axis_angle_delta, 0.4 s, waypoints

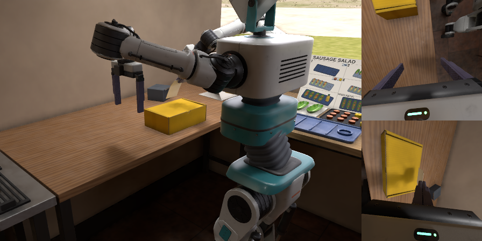R 507 -44 216, 65 4 -76, 76 5 65, 0. L 423 303 187, 0 0 -100, -100 -6 0, 128. Base. Camera -531 925 550, 68 -64 -36, -68 -73 0

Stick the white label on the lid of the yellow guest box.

right position: -0.1 0.0 -0.8; rotation: 0.19 0.98 0.03 0.2; gripper: 0.0
left position: 0.0 0.0 0.1; rotation: 0.74 -0.45 0.49 0.2
base: 0.0 0.0 0.0
